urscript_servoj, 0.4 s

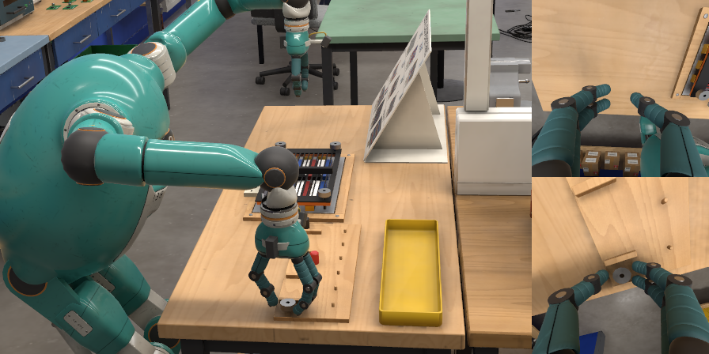R joints 98 108 -75 85 -74 83 -160, 463 -564 26, 2 1 -100, 94 -34 2, 32, tips 0 -25 145, 12 24 147, -12 24 147. L joints 127 92 -77 113 -68 99 -43, 448 294 127, -1 0 -100, -7 -100 0, 27, tips 0 23 146, 12 -21 147, -12 -22 146. Torso joints 364. Base. Camera 575 -1830 779, -10 92 -39, 100 8 -6
servoj([1.7047, 1.8860, -1.3176, 1.4823, -1.2839, 1.4557, -2.7856]) # right
rq_move(190) # right
set_thumb([0.000, -0.025, 0.145]) # right
set_index([0.012, 0.024, 0.147]) # right
set_middle([-0.012, 0.024, 0.147]) # right
servoj([2.2149, 1.6083, -1.3372, 1.9635, -1.1854, 1.7226, -0.7562]) # left
rq_move(200) # left
set_thumb([0.000, 0.023, 0.146]) # left
set_index([0.012, -0.021, 0.147]) # left
set_middle([-0.012, -0.022, 0.146]) # left
set_torso([0.364])
set_base([0.000, 0.000, 0.0000])

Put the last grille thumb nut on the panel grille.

servoj([1.7018, 1.8850, -1.3191, 1.4809, -1.2834, 1.4505, -2.7859]) # right
rq_move(205) # right
set_thumb([0.000, -0.020, 0.145]) # right
set_index([0.012, 0.019, 0.147]) # right
set_middle([-0.012, 0.018, 0.147]) # right
servoj([2.2162, 1.5912, -1.3394, 1.9589, -1.1869, 1.7182, -0.6574]) # left
rq_move(197) # left
set_thumb([0.000, 0.024, 0.145]) # left
set_index([0.012, -0.022, 0.147]) # left
set_middle([-0.012, -0.023, 0.146]) # left
set_base([0.000, 0.000, 0.0001])
